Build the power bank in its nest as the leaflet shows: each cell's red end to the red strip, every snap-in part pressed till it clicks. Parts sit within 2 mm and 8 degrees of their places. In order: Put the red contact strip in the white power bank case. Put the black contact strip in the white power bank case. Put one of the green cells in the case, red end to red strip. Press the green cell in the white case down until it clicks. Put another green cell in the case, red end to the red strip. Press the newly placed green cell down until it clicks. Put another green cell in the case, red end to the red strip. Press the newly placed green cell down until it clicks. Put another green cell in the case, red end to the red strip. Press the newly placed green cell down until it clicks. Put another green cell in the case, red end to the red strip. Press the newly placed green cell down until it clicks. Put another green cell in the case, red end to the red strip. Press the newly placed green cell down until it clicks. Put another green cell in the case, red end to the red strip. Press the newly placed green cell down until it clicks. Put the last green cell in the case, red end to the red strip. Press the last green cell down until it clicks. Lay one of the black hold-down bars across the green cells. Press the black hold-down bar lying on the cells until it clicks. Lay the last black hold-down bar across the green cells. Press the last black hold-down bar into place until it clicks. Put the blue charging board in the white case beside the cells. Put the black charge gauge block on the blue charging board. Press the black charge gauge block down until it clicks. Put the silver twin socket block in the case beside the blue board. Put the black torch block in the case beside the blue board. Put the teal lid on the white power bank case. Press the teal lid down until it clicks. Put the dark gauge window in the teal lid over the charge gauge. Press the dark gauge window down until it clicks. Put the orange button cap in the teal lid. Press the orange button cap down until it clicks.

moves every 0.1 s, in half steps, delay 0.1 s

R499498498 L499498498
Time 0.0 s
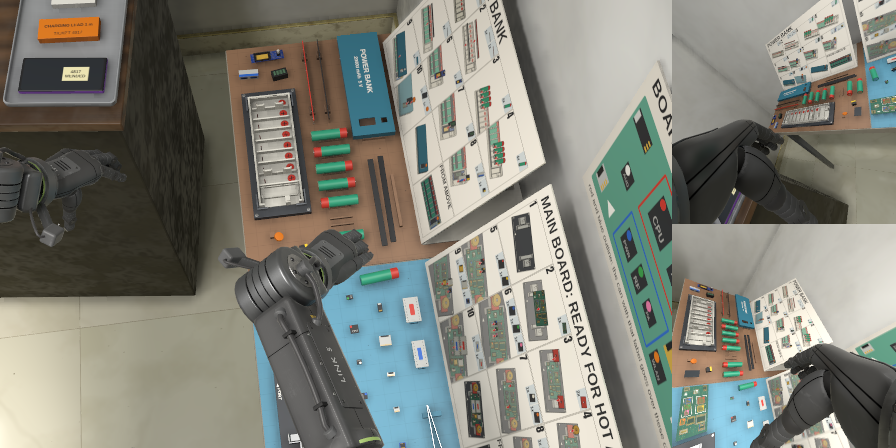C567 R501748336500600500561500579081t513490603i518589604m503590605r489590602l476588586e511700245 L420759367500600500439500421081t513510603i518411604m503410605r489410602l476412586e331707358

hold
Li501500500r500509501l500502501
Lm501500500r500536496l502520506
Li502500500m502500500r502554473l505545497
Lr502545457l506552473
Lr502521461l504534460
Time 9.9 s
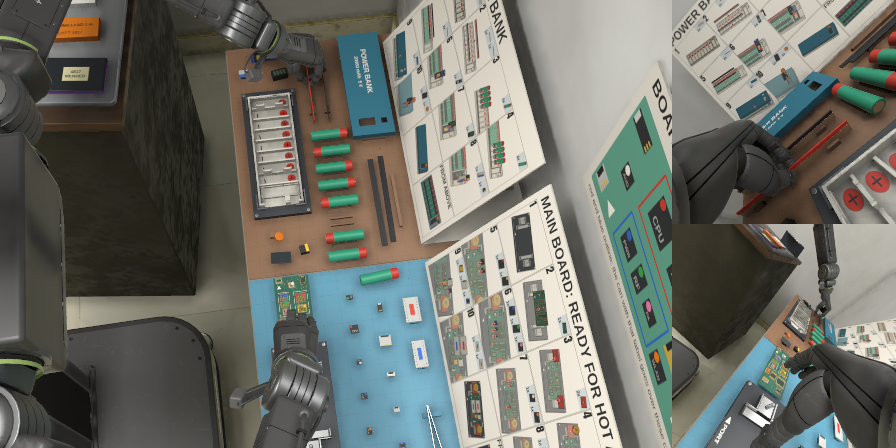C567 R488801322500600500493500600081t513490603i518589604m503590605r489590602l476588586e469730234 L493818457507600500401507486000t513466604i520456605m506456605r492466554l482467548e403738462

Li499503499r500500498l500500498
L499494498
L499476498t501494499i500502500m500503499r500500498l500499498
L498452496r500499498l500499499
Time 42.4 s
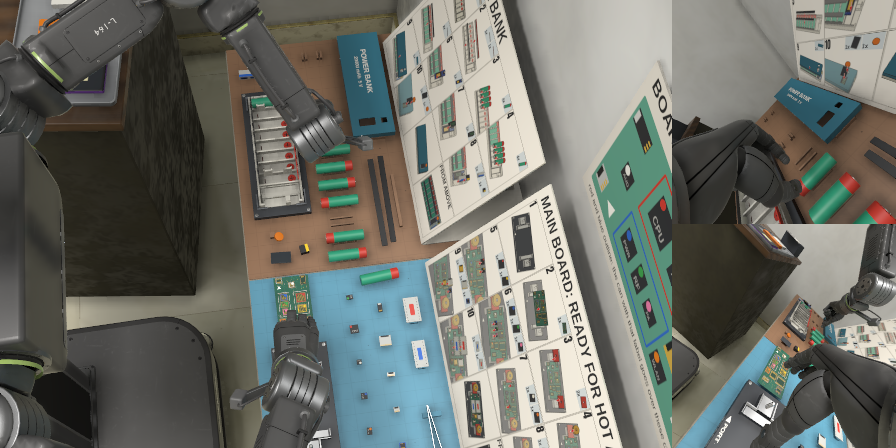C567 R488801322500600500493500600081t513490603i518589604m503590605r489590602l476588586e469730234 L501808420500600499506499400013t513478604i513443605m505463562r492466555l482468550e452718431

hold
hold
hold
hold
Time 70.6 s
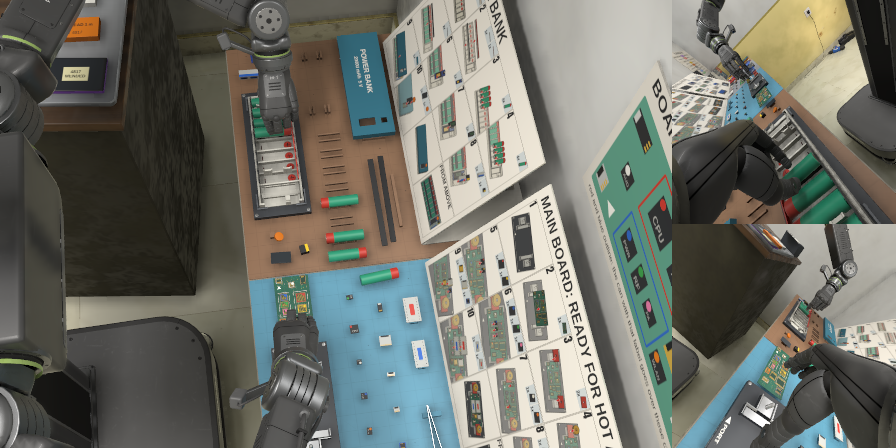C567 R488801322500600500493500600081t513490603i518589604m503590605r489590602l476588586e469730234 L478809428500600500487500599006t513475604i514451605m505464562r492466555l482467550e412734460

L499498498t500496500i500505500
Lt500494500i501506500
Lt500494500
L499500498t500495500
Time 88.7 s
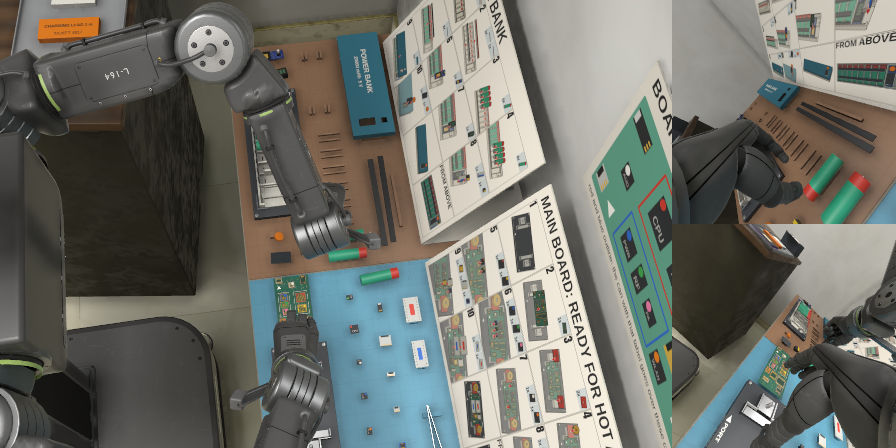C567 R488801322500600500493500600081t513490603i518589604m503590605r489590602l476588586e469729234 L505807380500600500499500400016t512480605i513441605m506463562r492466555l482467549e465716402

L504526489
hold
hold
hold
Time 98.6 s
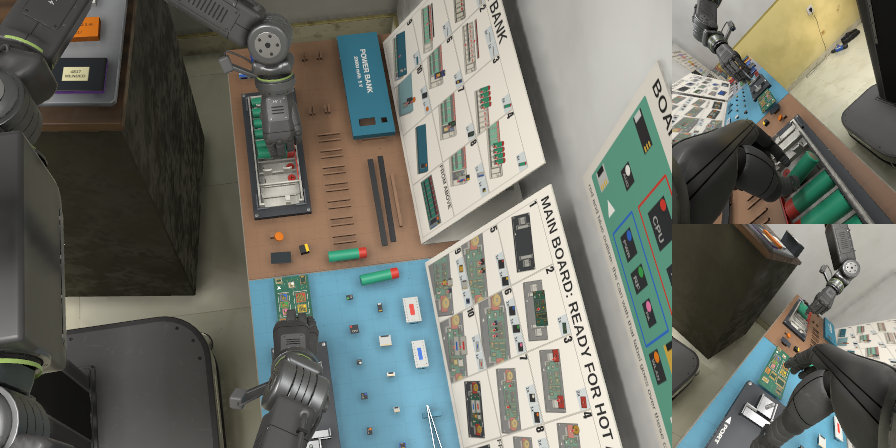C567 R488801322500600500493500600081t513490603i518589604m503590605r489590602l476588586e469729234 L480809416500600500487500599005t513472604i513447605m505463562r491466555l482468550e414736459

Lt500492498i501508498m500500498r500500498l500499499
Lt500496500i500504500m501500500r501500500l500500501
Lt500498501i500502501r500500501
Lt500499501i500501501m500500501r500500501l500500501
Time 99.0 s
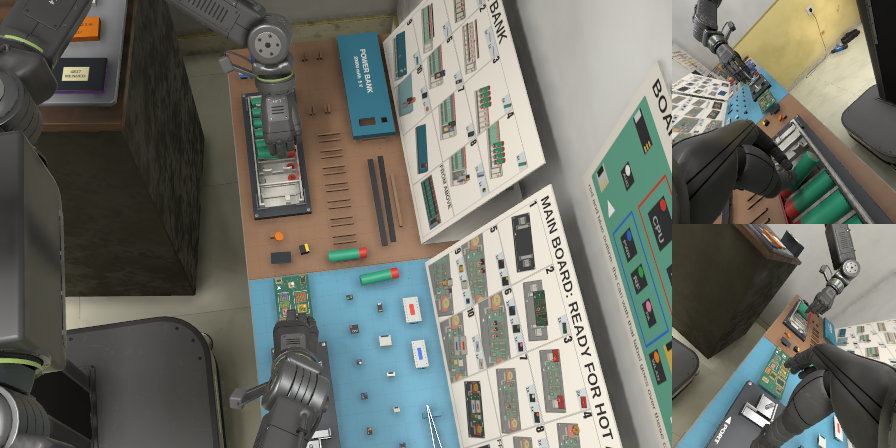C567 R488801322500600500493500600081t513490603i518589604m503590605r489590602l476588586e469729234 L480809416500600500487500599000t513467604i514453605m505463562r492466555l482467550e415736459

Lt500497500i501504500
Lt500496500i501505500
L497506499t500497499i500503499
L497516499t501491497i501509497m500500498r500500498l500500498
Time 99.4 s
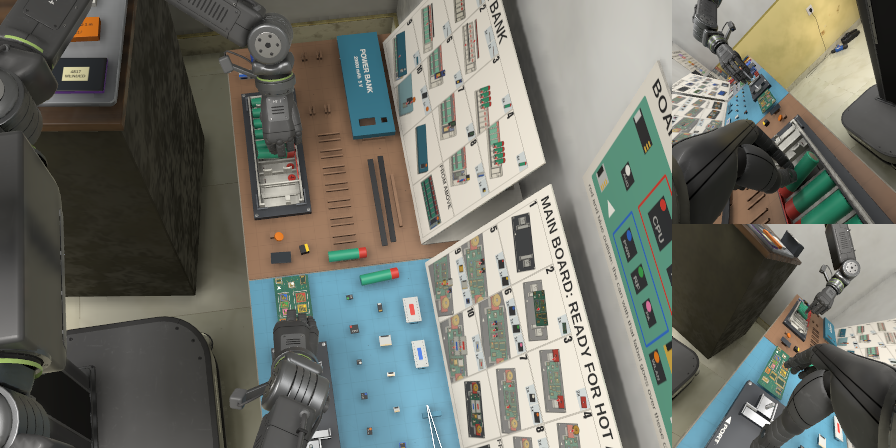C567 R488801322500600500493500600081t513490603i518589604m503590605r489590602l476588586e469729234 L480809416500600500487500599000t513466605i514455606m505463562r492466556l482467550e415736459

L499524498t502484494i503516493m500500497l501500498
L499524498t501491498i501506498r500500497
L498522501t501489497i501507497m500500497l501500498
Lr500500498l500500498
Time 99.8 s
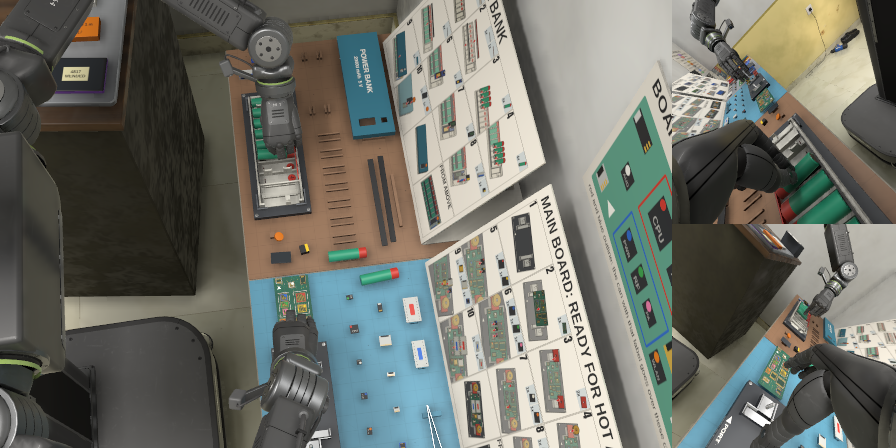C567 R487801322500600500493500600081t513490603i518589604m503590605r489590602l476588586e469729234 L480812416500600500487500599000t512467605i514459605m505463560r492466553l483467548e415737459

Lt500496499i500499500r500499498
Lt501487497i501508497l500499499
hold
hold
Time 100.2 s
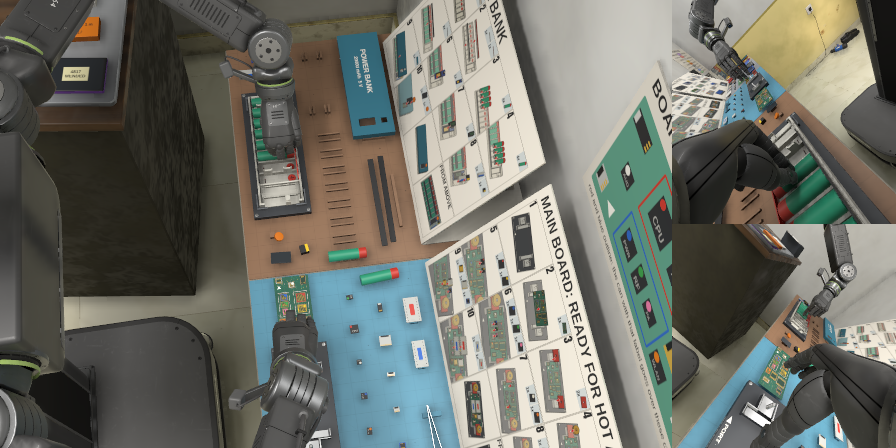C567 R487801322500600500493500600081t513490603i518589604m503590605r489590602l476588586e469730234 L479812416500600500487500599000t512466606i514459605m505463558r492465551l482467546e416737459

L501488502t501487496
L502468499
L512456488t500497499i500499500r500500501
L521454470t501498499m500500501l500500501
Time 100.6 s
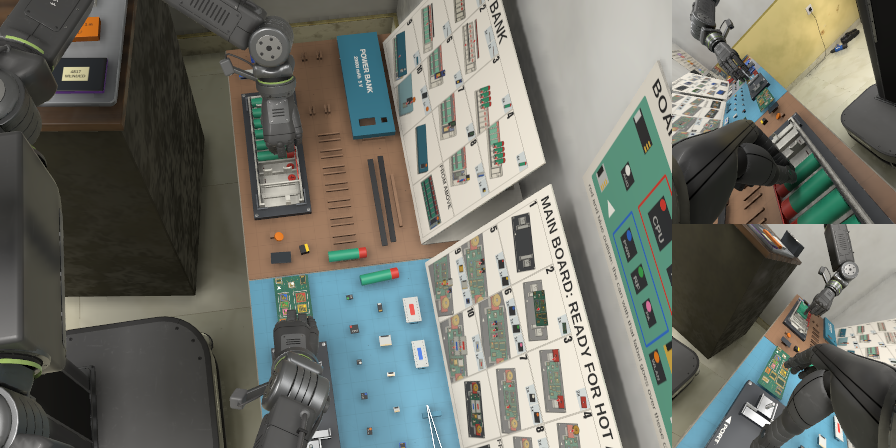C567 R488801322500600500493500600081t513490603i518589604m503590605r489590602l476588586e469730234 L480810416500600500487500599000t511466606i514458605m505463558r492465551l482466546e415737459

L540466439499498498500t501501499i499496501m500500502r500500502
L562480413499496498500t501508499i499489501m500500503l500500501e579490471
L580492393t501512499i498483501m500500504r500500502l500500501
L588496383500496500500l500500501
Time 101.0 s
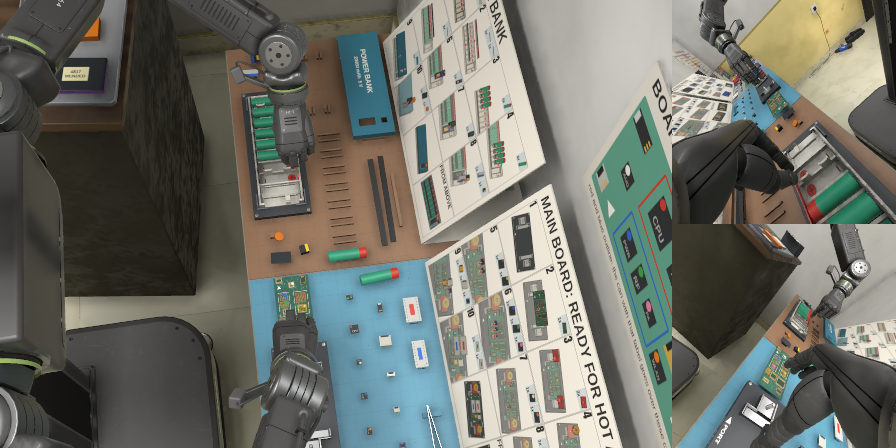C567 R488801322500600500493500600081t513490603i518589604m503590605r489590602l476588586e469730234 L487805407500600500486500599000t512470605i514454606m505463560r492465553l482466547e421735457

L592498378502494499500i499492498r500500502l500500501
L591498375l500500501
L591498375499494498500i500499499r500501501e607502413
L588500378499494498500t500501500
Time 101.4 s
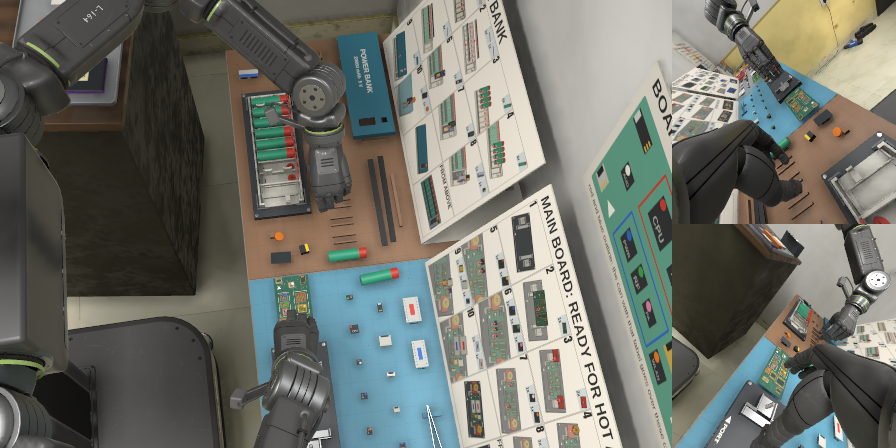C567 R488801322500600500493500600081t513490603i518589604m503590605r489590602l476588586e469730234 L502805388499600501483499599013t513479605i512443605m505463563r492465555l482466549e438735447

L580506393
L562516413l500501501
L539528443
L521536470
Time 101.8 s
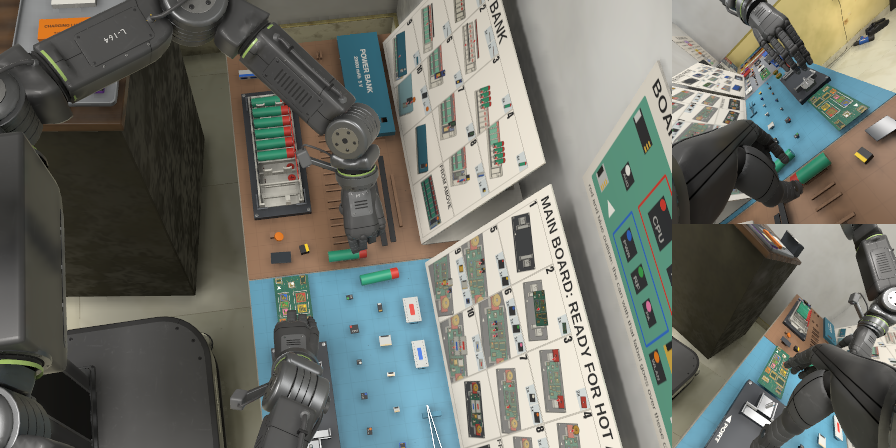C567 R488801322500600500493500600081t513490603i518589604m503590605r489590602l476588586e469729234 L514807371499600500482499598014t513479605i513442605m505463563r492466555l482467549e452737433

L507530488499498498500
hold
hold
hold
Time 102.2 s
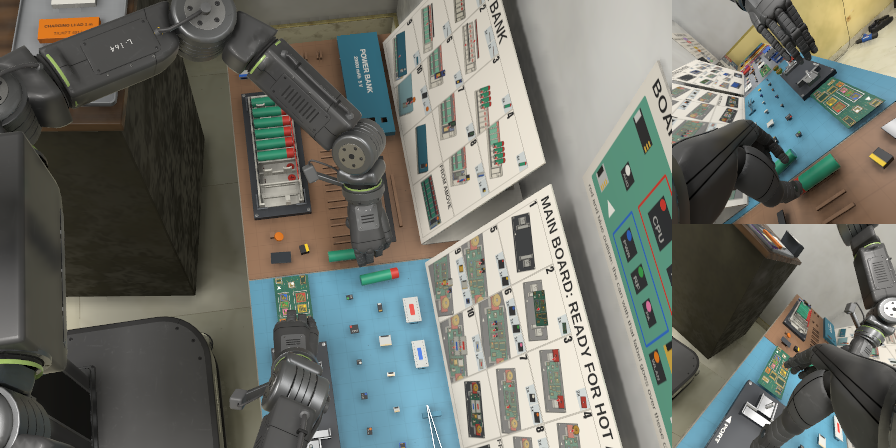C567 R488801322500600500493500600081t513490603i518589604m503590605r489590602l476588586e469729234 L516811369500600500481500598014t513479605i513442605m505463563r492466555l482467550e455740429

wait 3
L496498502
L495498503
hold
hold
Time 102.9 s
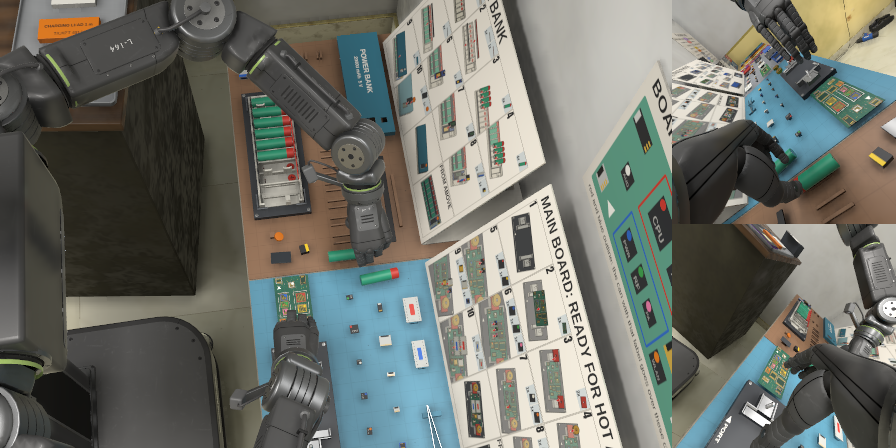C567 R488801322500600500493500600081t513490603i518589604m503590605r489590602l476588586e469729234 L515811369500600500481500598014t513479605i513442605m505463563r492466555l482467550e455741429

hold
L484500503500506500500t500501500i500499500
L469500506500510500500
L468500507499510498500e493492512
L476500505499508498500e494496510
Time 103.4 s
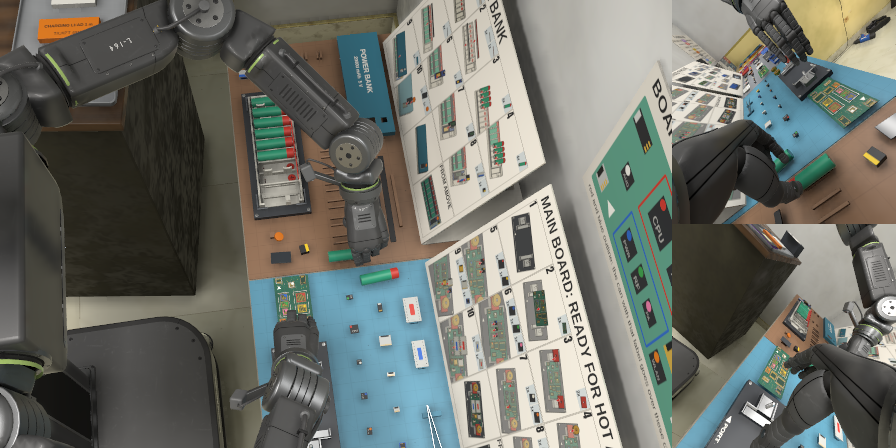C567 R488801322500600500493500600081t513490603i518589604m503590605r489590602l476588586e469729234 L514811369500600500483500599015t513480605i513441605m505463563r492466555l482467550e454741430

L486504502
L494514501
L497526499
L497536499t500497500i500502500
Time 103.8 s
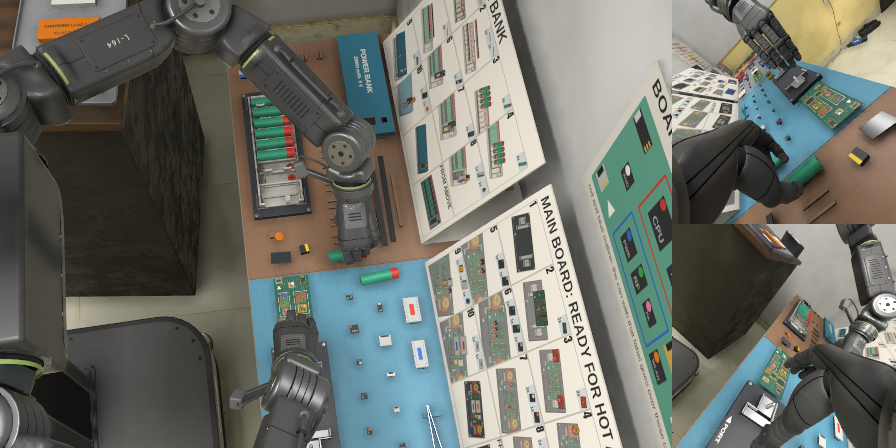C567 R488801322500600500493500600081t513490603i518589604m503590605r489590602l476588586e469730234 L511813370501600500486500599016t513480605i513441605m505463563r492466555l482467550e453741432

L498532501t500494500i500504500
L496522502i500504500
L498510501t500495500i500504500
Lt500495500i500504500
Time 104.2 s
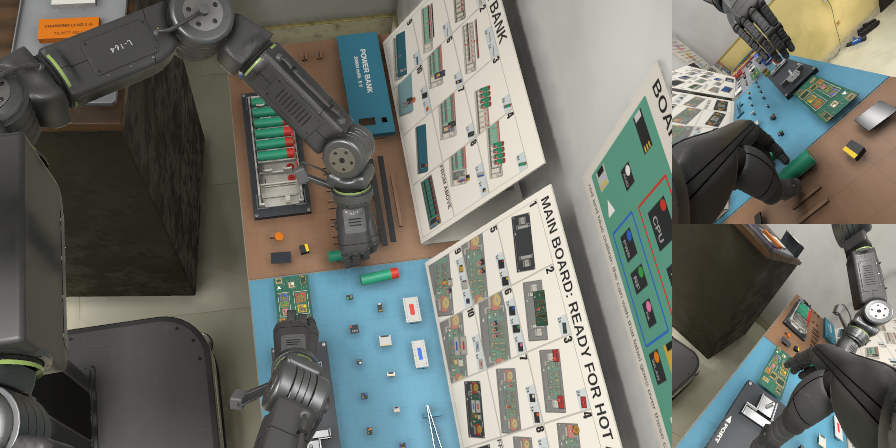C567 R488801322500600500493500600081t513490603i518589604m503590605r489590602l476588586e469730234 L511817370501600500486500599010t513476605i513444605m505463563r492466555l482467550e453744431

Lt500501500i500504500
Lt500498500i500501500
Lt500492498i501506498m500500499
Lt501486495i502511496m500500497r500500498l501500498
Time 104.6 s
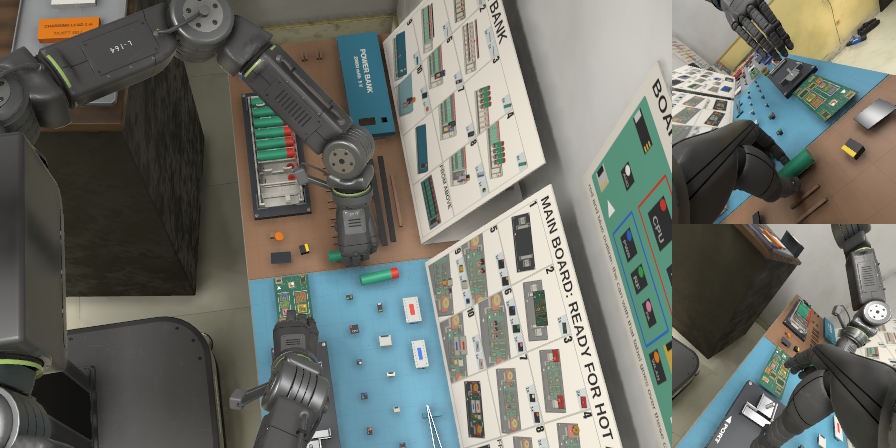C567 R488801322500600500493500600081t513490603i518589604m503590605r489590602l476588586e469730234 L511818370501600500486500599008t513475605i513446606m505463563r492466555l482467550e454744431

Lt501483494i502514495
Lt501485495m500500497r500500497
Lt501485495m500500497l501500498
Lr500500498
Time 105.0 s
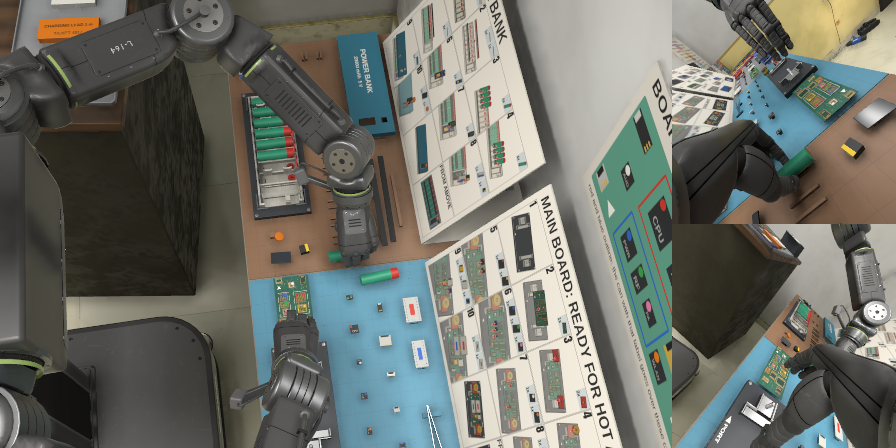C567 R488801322500600500493500600081t513490603i518589604m503590605r489590602l476588586e469730234 L511818370501600500486500599005t513473604i513447605m505463559r492466553l482467548e454744431

L497496499m500500497r500500498l500500498
L497478499
L496456500m500500498r500500498l500500498
L492434506t502485495m500500498r500500498e495456513
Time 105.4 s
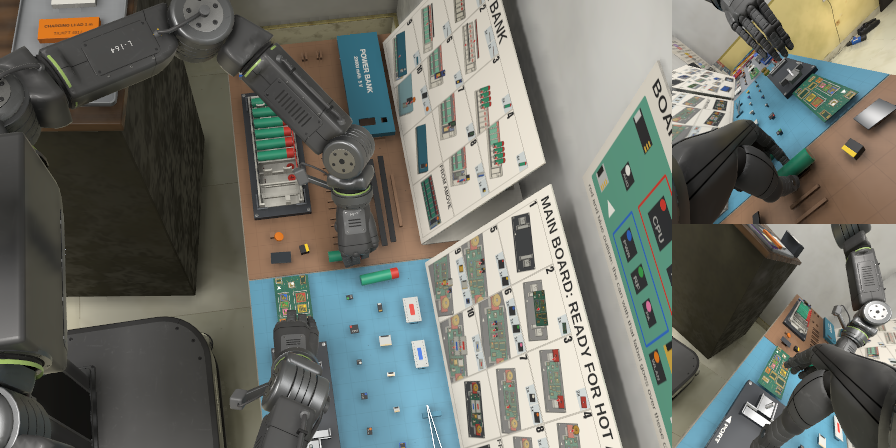C567 R488801322500600500493500600081t513490603i518589604m503590605r489590602l476588586e469730234 L511817370501600500486500599005t513473604i513447605m505463556r492466551l482467546e453744431

L484424517e485452525
L465438543501500502500m500500498r500499498l500499499
L445458571
L426478595
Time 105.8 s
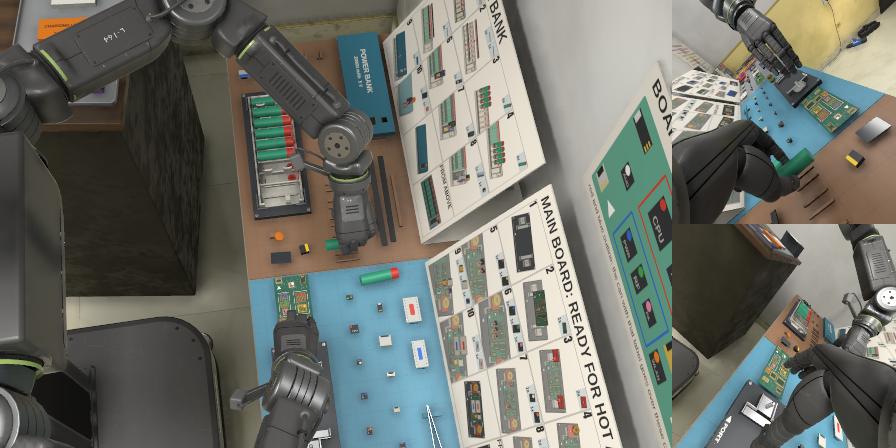C567 R488801322500600500493500600081t513490603i518589604m503590605r489590602l476588586e469729234 L509807372501600500486500599005t513473604i513447605m505463554r492466549l482467544e451737435

L413488610e406488582
L406496618501498502500m500499499r499499499l500499499e396492579
L405498621e390494572
L408498617e388498562
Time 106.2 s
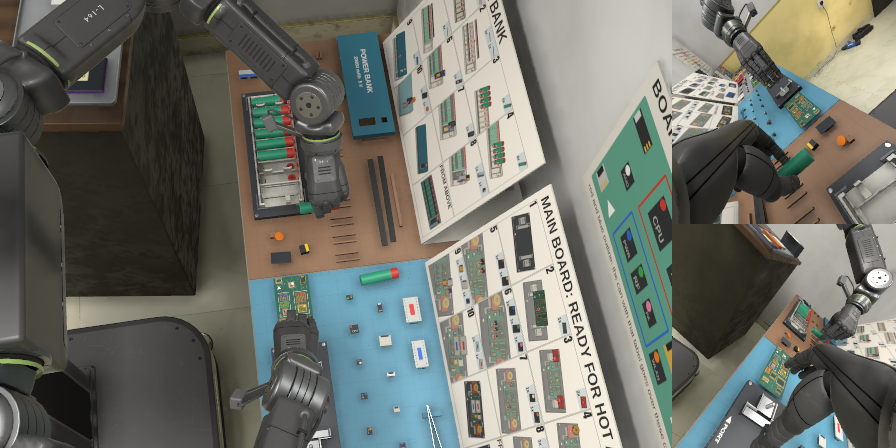C567 R488801322500600500493500600081t513490603i518589604m503590605r489590602l476588586e469729234 L495804391501600500486500599006t513473604i513447605m505462553r492465548l482466543e432734451

L413500610e394504551
L429506587e415504536
L448514563
L468526535
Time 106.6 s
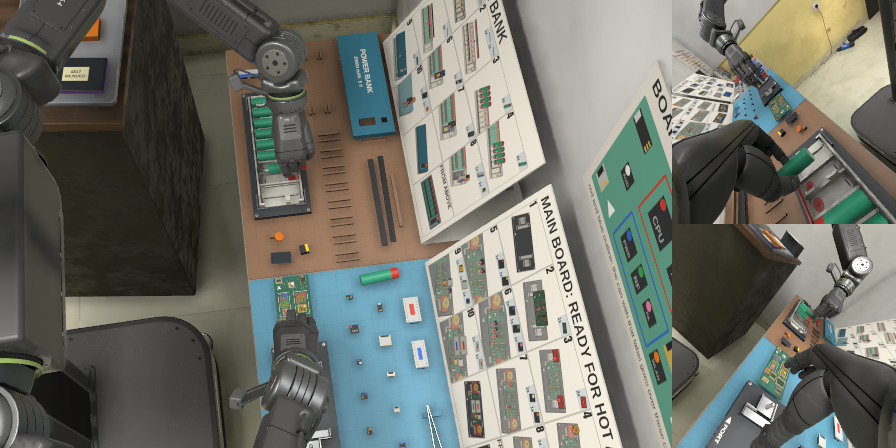C567 R488801322500600500493500600081t513490603i518589604m503590605r489590602l476588586e469730234 L484804406501600500485500599006t513473604i513447605m505462553r491465547l482465543e420734458

L484534517
L494528505
L496516502
hold
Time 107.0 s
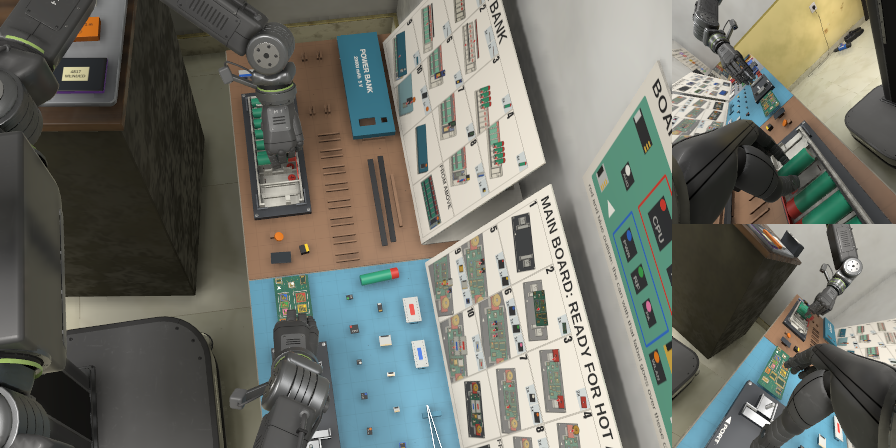C567 R488801322500600500493500600081t513490603i518589604m503590605r489590602l476588586e469730234 L480809411500600500485500599006t513473604i513447605m505462553r491465547l482465543e416736459

hold
hold
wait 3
L499498498
L500498496
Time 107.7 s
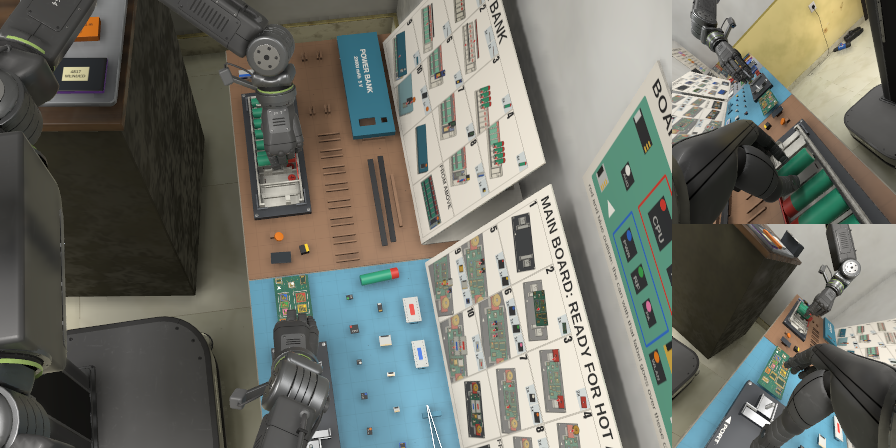C567 R488801322500600500493500600081t513490603i518589604m503590605r489590602l476588586e469730234 L480810411500600501485499599006t513473604i513447605m505462553r491465547l482465543e417736459

hold
hold
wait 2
L497498499499502498500
L496500500499504494500
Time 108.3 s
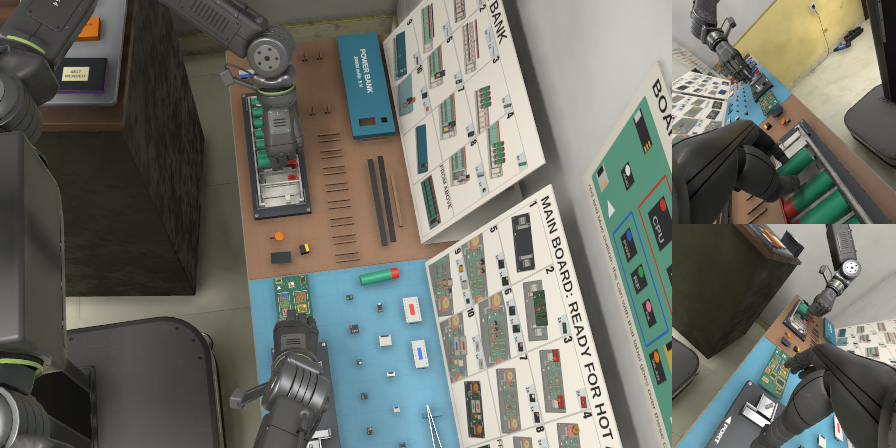C567 R488801322500600500493500600081t513490603i518589604m503590605r489590602l476588586e469730234 L481810411500600501485499599006t513473604i513447605m505462553r491465547l482465543e417736459

L496502500
L497508499
L497514499
L497518499t501489497i502511497r500499500
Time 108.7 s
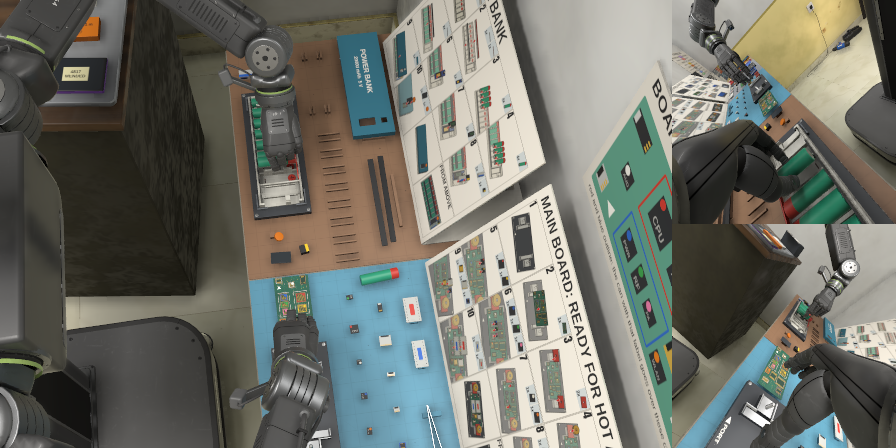C567 R488801322500600500493500600081t513490603i518589604m503590605r489590602l476588586e469730234 L480810411502600500487500599006t513473604i513447605m505462553r491465547l482465543e416736459

L497516499t500496499i500504499
Lt500501500i500499500r500501500
Lt500502500i500499500r500501500
Lt500503500i500498500
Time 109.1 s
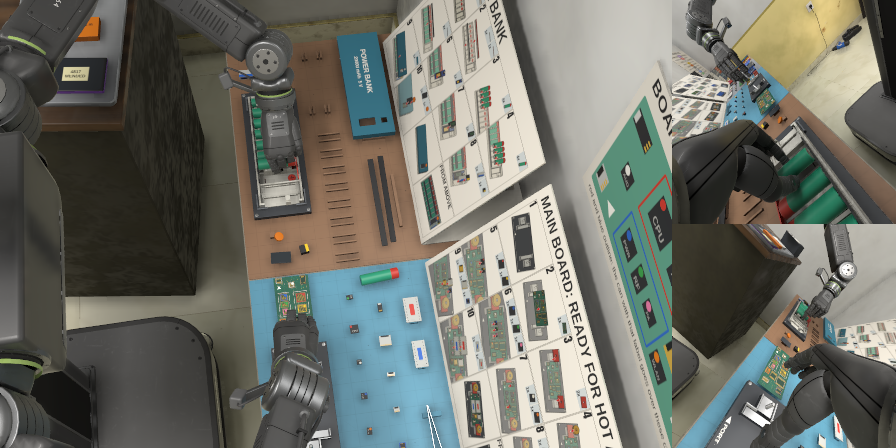C567 R488801322500600500493500600081t513490603i518589604m503590605r489590602l476588586e469730234 L480812411503600500487500599007t513473604i513446605m505462553r491465547l482465543e417737459

Lt500504500i500498500
Li500498500
Lt500505501i500499500
L497502499
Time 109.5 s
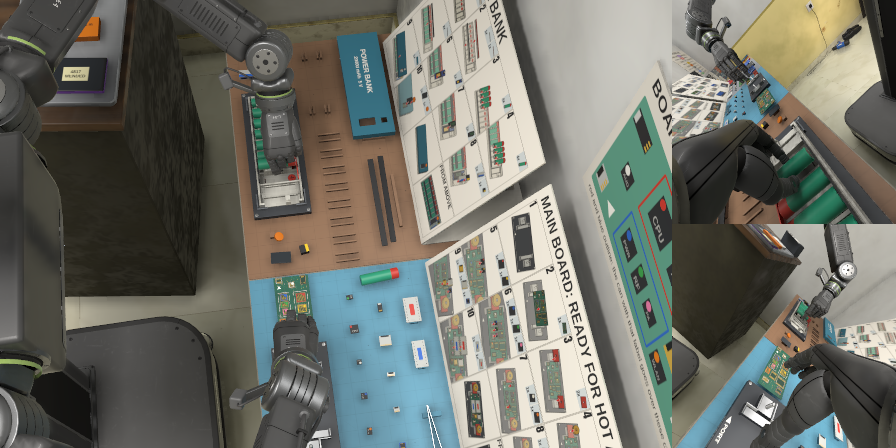C567 R488801322500600500493500600081t513490603i518589604m503590605r489590602l476588586e469730234 L480813411503600500487500599008t513474603i513444605m505462553r492465547l482465543e417737459

L500494500t500506502i500501500
L500486500499500503500i500502500m500502510r500501508l500502507
L500480500500500504500t500504501i500504500
L498478501i500504500
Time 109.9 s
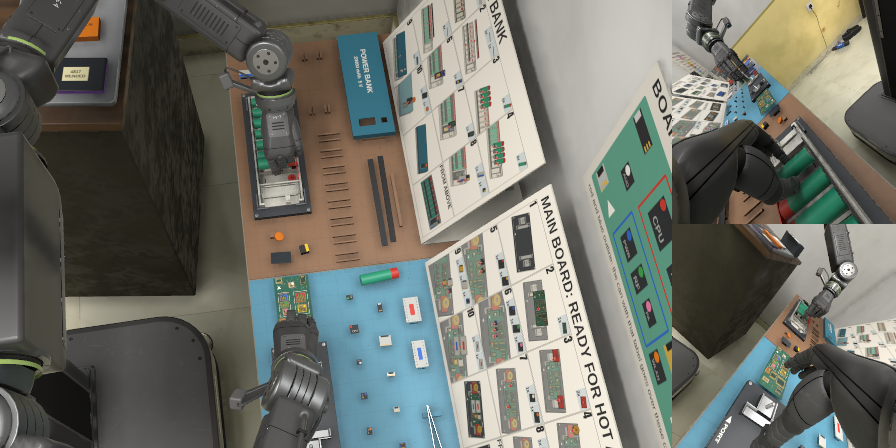C567 R488801322500600500493500600081t513490603i518589604m503590605r489590602l476588586e469730234 L480812411502600500487500599009t513475604i513444605m506463554r492466549l482466544e417737459

L497484499499500503500i500505500
L499490498t500495499i500502499
Lt501489498i501506498m500500498r500500499l501500499
Lt500495500i501504500m500499500r500500501l501500500
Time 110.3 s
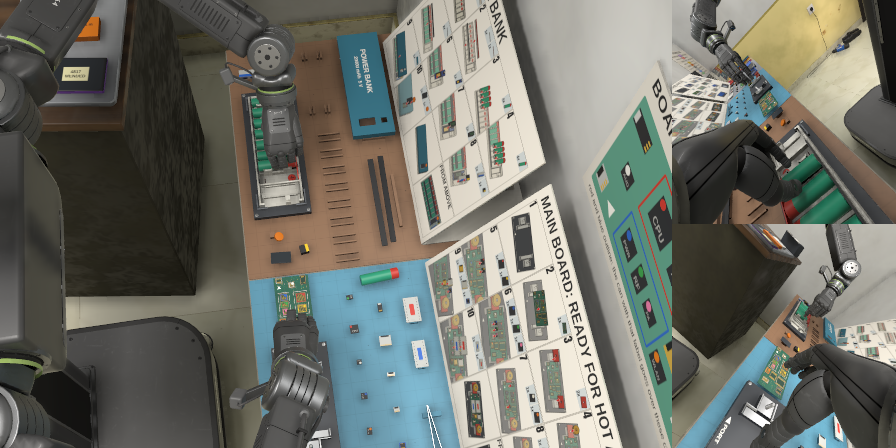C567 R488801322500600500493500600081t513490603i518589604m503590605r489590602l476588586e469730234 L480810411500600500487500599009t513478604i513449605m506464562r492466555l482467550e417737459

Lt500497501i500501501
L497498499t499499501i500501501m500500501r500500501
Lt500497500i500503500
Lt500495500i501504500
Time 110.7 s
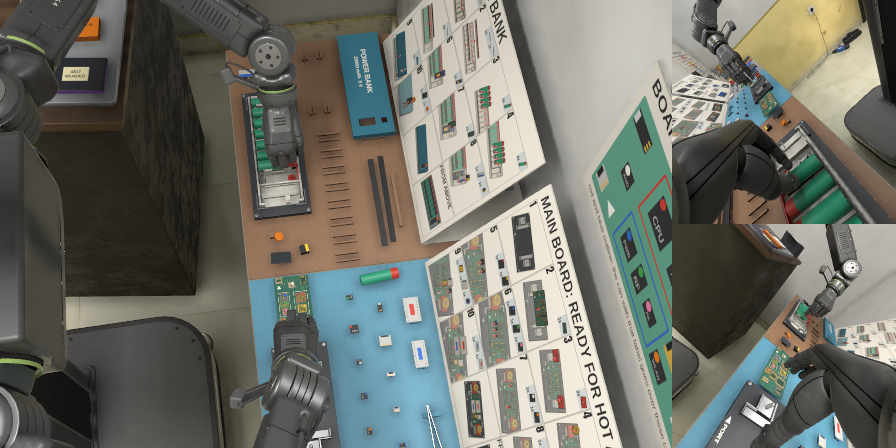C567 R488801322500600500493500600081t513490603i518589604m503590605r489590602l476588586e469730234 L481809411500600500487500599001t513471605i514452605m506463562r492466556l482467550e417736459

Lt500495500i500504500
Lt500495500i501504500
Lt500498500i500502500
L497500499t500493498i501507498m500500499r500500499
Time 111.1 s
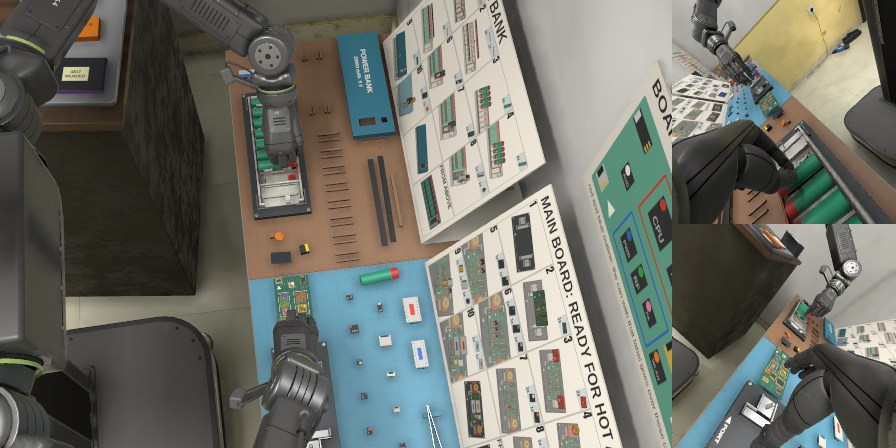C567 R488801322500600500493500600081t513490603i518589604m503590605r489590602l476588586e469730234 L480809411500600500487500599000t513467605i514456606m506464562r492466556l482467550e417736459

L497508499t501487495i502513495m500500497r500500497l500500498
L497516499
L499522498t501494498i501505498m500500497
L499524498t501496498m500500497r500500498l500500498
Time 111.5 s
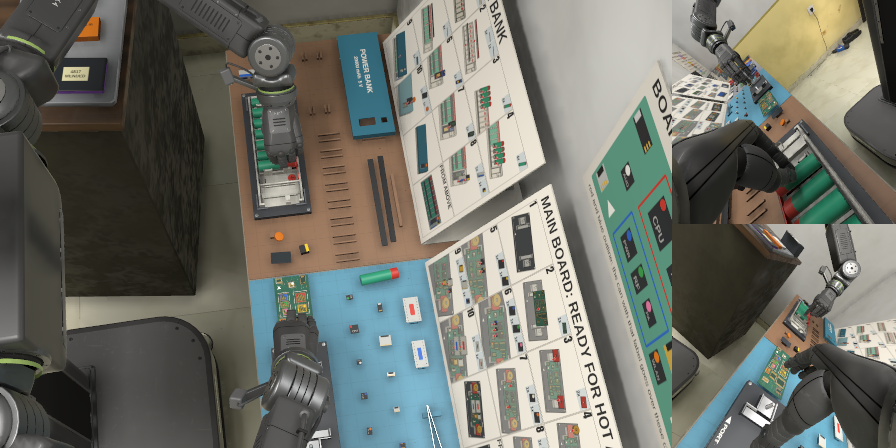C567 R488801322500600500493500600081t513490603i518589604m503590605r489590602l476588586e469730234 L480811411500600500487500599000t512465604i514457605m506464560r492466553l482467548e417737458

L500522500t501492498i501508497r500500498
L498516501r500499498l500499498
hold
hold
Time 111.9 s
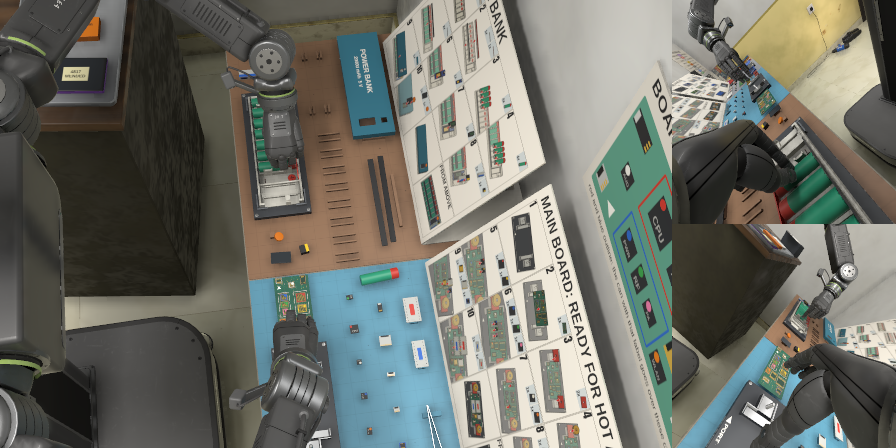C567 R488801322500600500493500600081t513490603i518589604m503590605r489590602l476588586e469730234 L481812411500600500487500599000t512465605i514457605m506463557r492466551l482467546e418738458

hold
L498490501e500492500
L501468497e501482502
L510448489t502492497i502509497
L523438474500498500500
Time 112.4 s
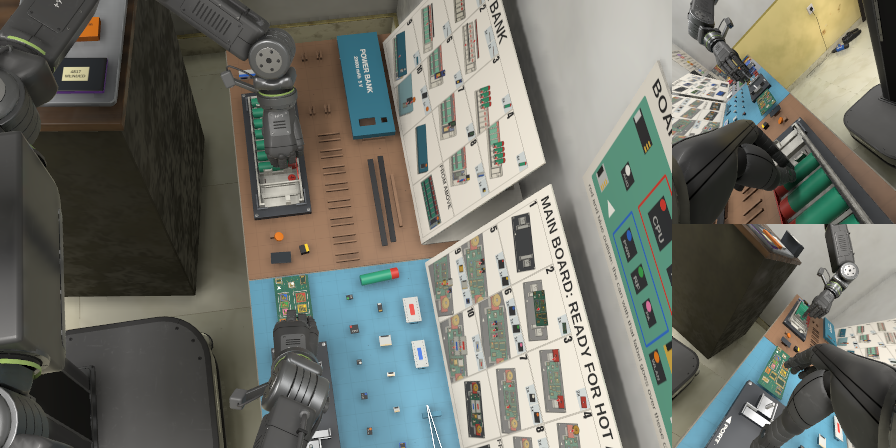C567 R488802322500600500493500600081t513490603i518589604m503590605r489590602l476588586e469730234 L481810411500600500487500599000t512465605i514457606m506464557r492466551l482466546e417736458

L546450447500496500500t501497498i500504498m500500501r500500501l500500501
L569472422t501508500i499492500m500500503r500500502
L589488404500494500500t501515500i498485500m500500505r500500503
L599496393500494500500t500514500i498485500l500500501e616496436
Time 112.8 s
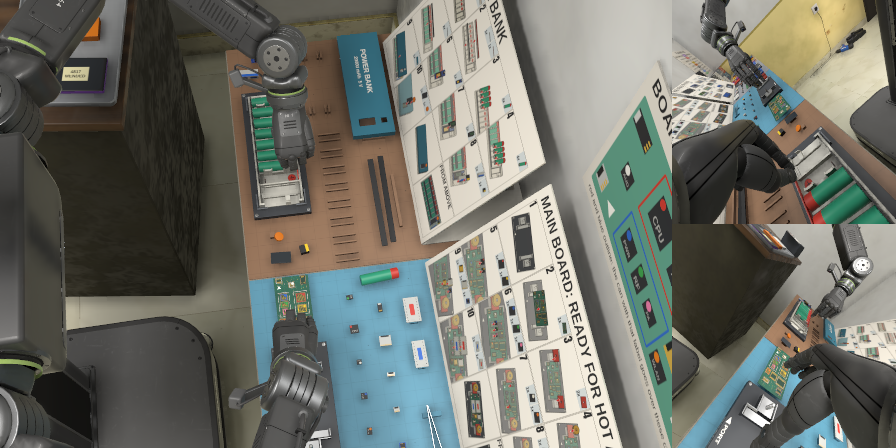C567 R487801322500600500493500600081t513490603i518589604m503590605r489590602l476588586e469730234 L487803404500600500485500599000t512466604i514456605m506464558r492466552l482466546e423734456

L604498388499494498500t500510500i499490500l500500501
L603498386499494498500r500500502l500500501
L603498386499492498500l500500501
L603498386l500500501e599514397
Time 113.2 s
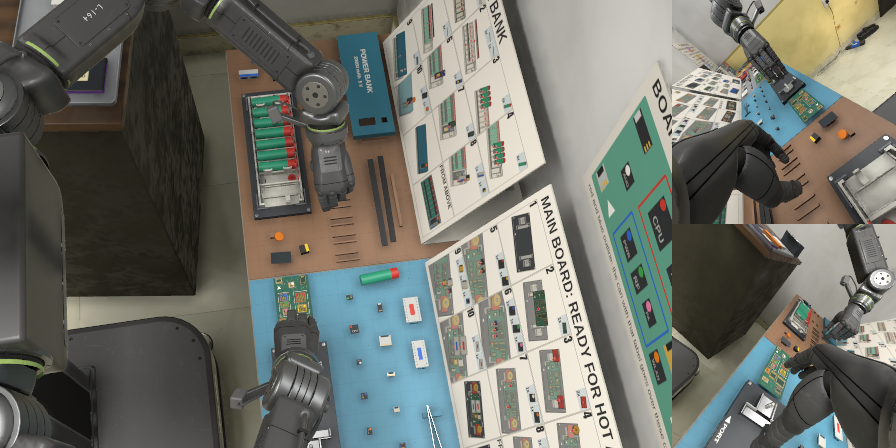C567 R488801322500600500493500600081t513490603i518589604m503590605r489590602l476588586e469730234 L503803388499600500483500598015t513480604i513442605m506464562r492466554l482466547e441734445

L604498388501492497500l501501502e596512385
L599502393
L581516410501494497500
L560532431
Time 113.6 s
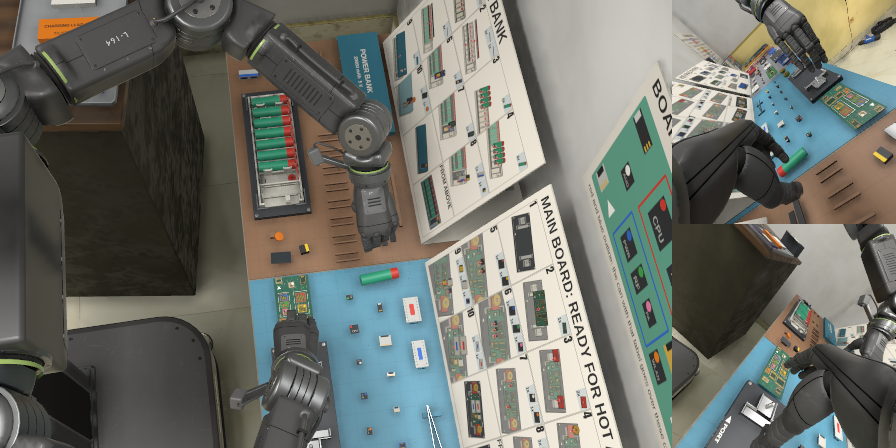C567 R488801322500600500493500600081t513490603i518589604m503590605r489590602l476588586e469729234 L520803370499600500479500598016t513480604i513441605m506464562r492466555l482467549e456736428

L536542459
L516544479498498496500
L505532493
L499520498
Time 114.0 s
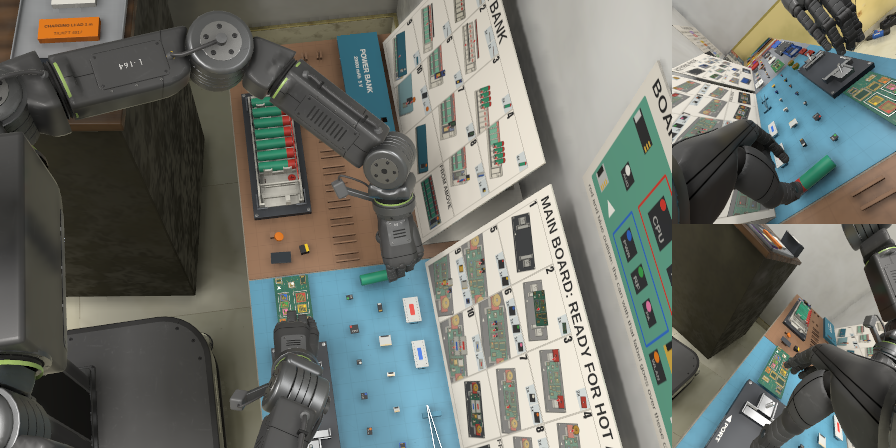C567 R488801322500600500493500600081t513490603i518589604m503590605r489590602l476588586e469729234 L528809361499600500477500597016t513481604i513441605m506464562r492466555l482467550e462742416

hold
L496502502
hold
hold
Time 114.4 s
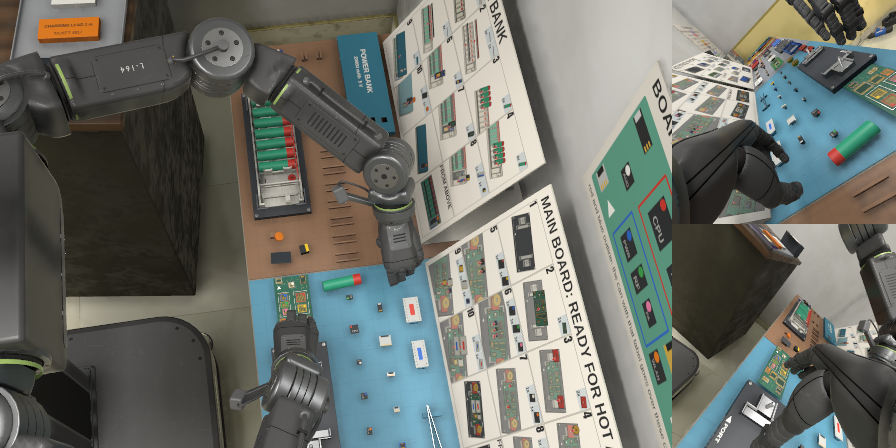C567 R488801322500600500493500600081t513490603i518589604m503590605r489590602l476588586e469729234 L528811361500600500477501597016t513481604i513441605m506464562r492466555l482467550e462744416

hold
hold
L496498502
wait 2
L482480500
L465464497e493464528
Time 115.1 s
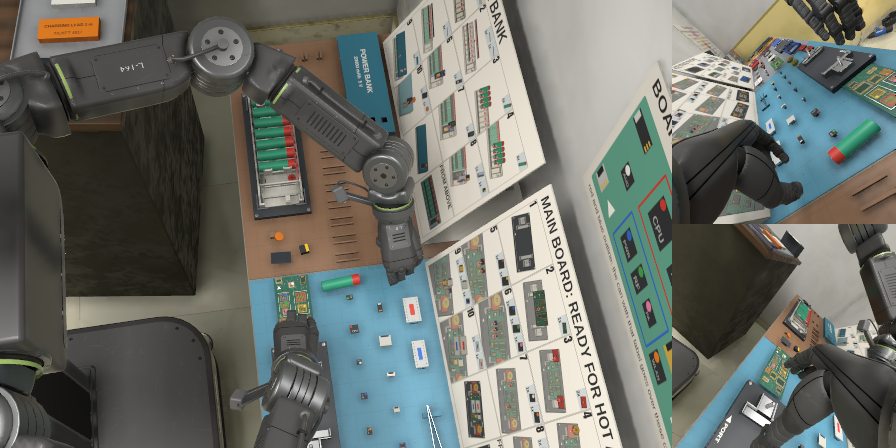C567 R488801322500600500493500600081t513490603i518589604m503590605r489590602l476588586e469729234 L528811361500600500477501597016t513481604i513441605m506464562r492466555l482467550e462744416

L438458492502500499500
L416464487
L414490488
L429514490
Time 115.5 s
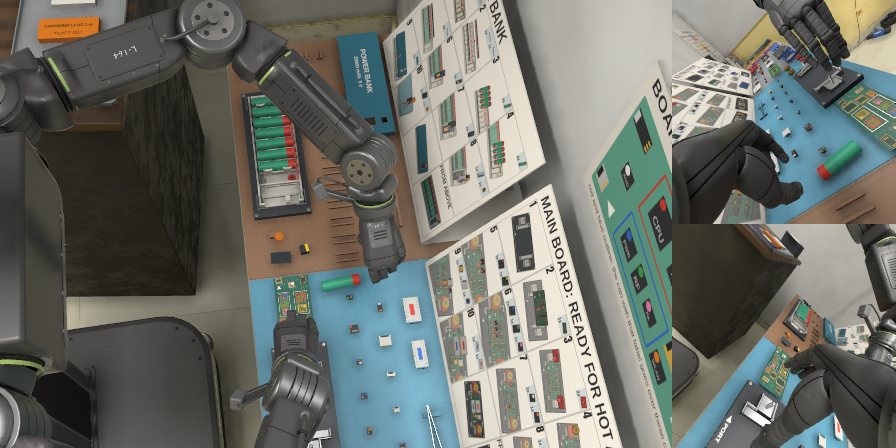C567 R488801322500600500493500600081t513490603i518589604m503590605r489590602l476588586e469730234 L519806360501600501477500597016t513481604i513441605m506464562r492466555l482467550e460737422

L455532493499500503500
L476538496
L488528499
hold
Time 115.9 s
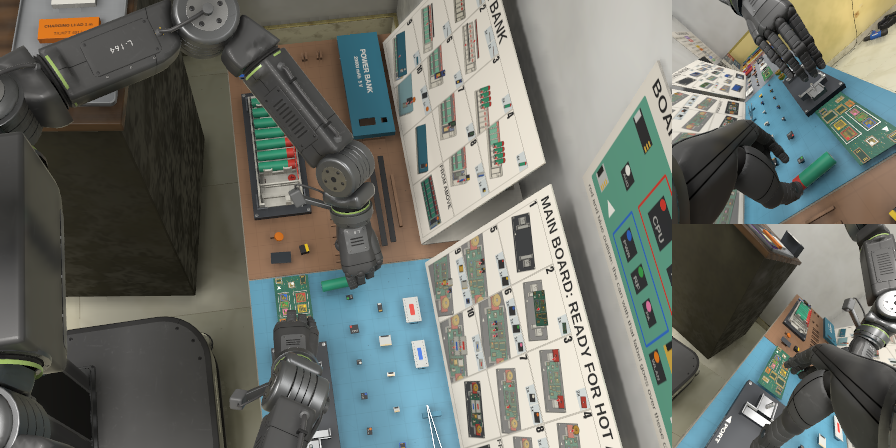C567 R488801322500600500493500600081t513490603i518589604m503590605r489590602l476588586e469730234 L512810359500600500477500597016t513481604i513441605m506464562r492466555l482467550e457736426

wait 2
L498500501
hold
L497500499
L487498495
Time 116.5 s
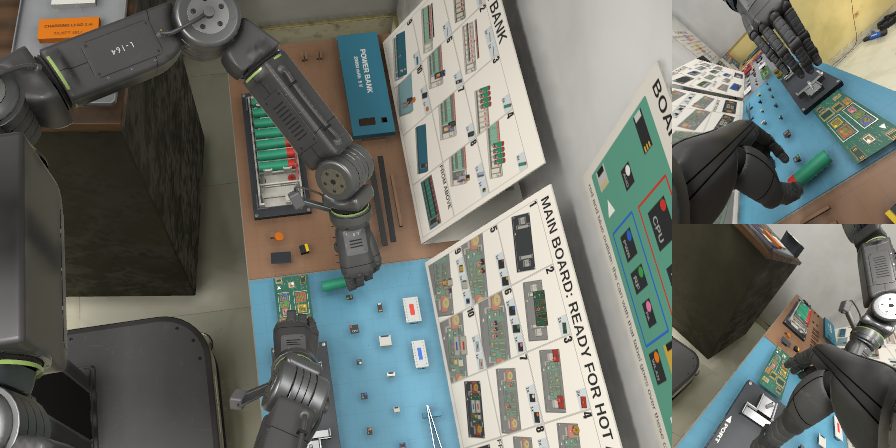C567 R488801322500600500493500600081t513490603i518589604m503590605r489590602l476588586e469730234 L511812359500600500477500597016t513481604i513441605m506464562r492466555l482467550e457737426

L479498492499498498500e499488503
L479498492
L482500495
L490512498
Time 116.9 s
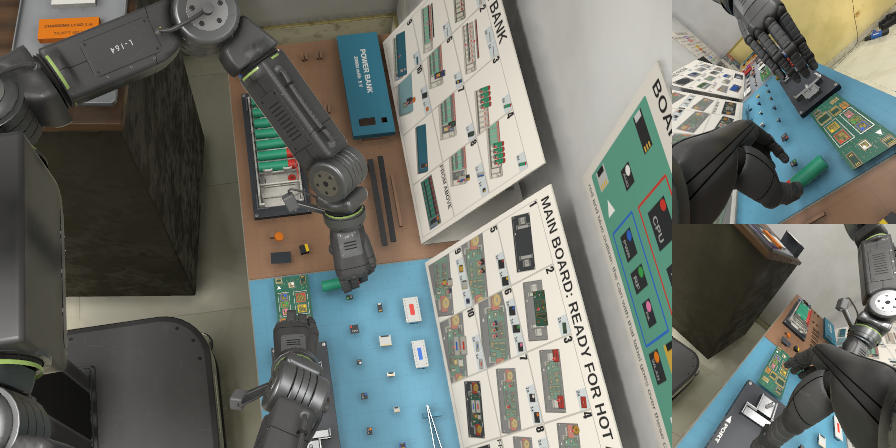C567 R488801322500600500493500600081t513490603i518589604m503590605r489590602l476588586e469729234 L509811358501600500476500597016t513481604i513441605m506464562r492466555l482467550e457736427

L496526500
L497536499
L497536499t500497500i500503500
L497528499t500495500i500505500
